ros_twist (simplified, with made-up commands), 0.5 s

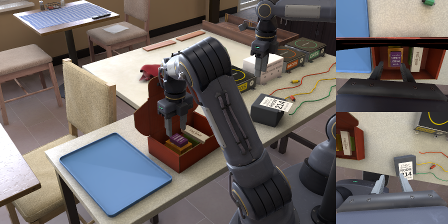R 407 -210 230, 0 1 -100, 27 -96 -1, 40. L 456 143 110, 0 0 -100, -1 -100 0, 48. Base. Camera -290 736 776, 68 -51 -53, -62 -79 -3

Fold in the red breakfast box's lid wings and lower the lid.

right_twist: {linear: {x: 0.119, y: 0.109, z: -0.010}, angular: {x: 0.01, y: -0.02, z: 1.12}}
right_gripper: {position: 0.040}
left_twist: {linear: {x: -0.029, y: 0.176, z: 0.137}, angular: {x: -0.02, y: -0.03, z: -1.20}}
left_gripper: {position: 0.048}
cmd_vel: {linear: {x: 0.000, y: 0.000}, angular: {z: 0.000}}
